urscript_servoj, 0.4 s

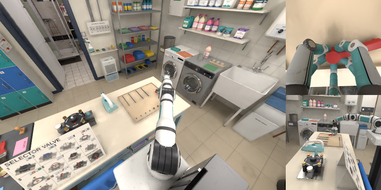R joints 45 81 32 1 68 12, 590 -524 21, 1 1 -100, 54 -84 0, 27, tips 0 -22 144, 20 -9 144, 11 18 143, -11 18 144, -21 -7 144. Torso joints 767. Base. Head -33 44. Camera 11 138 856, 59 -39 -70, -55 -83 0
servoj([0.7842, 1.4088, 0.5524, 0.0125, 1.1792, 0.2067])
rq_move(211)
set_thumb([0.000, -0.022, 0.144])
set_index([0.020, -0.009, 0.144])
set_middle([0.011, 0.018, 0.143])
set_ring([-0.011, 0.018, 0.144])
set_little([-0.021, -0.007, 0.144])
set_torso([0.767])
set_base([0.000, 0.000, 0.0000])
set_head([-0.5842, 0.7765])

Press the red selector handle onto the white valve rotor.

servoj([0.7850, 1.3644, 0.5841, 0.0129, 1.1915, 0.2059])
rq_move(236)
set_thumb([0.000, -0.007, 0.135])
set_index([-0.001, 0.003, 0.130])
set_middle([0.001, -0.002, 0.131])
set_ring([0.001, -0.004, 0.129])
set_little([0.002, 0.000, 0.130])
